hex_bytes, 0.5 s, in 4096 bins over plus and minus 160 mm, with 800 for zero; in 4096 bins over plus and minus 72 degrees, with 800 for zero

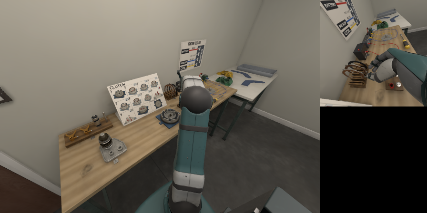R 151 411 814, -50 58 64, 86 23 46, 12, tips 15 33 125, 24 60 125, 6 60 125. Base. Head -32 37. Camera 592, 0 60 80, 100 0 0

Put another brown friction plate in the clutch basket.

8C8910BE2814769696E11800800800800800800800800800800800800800800
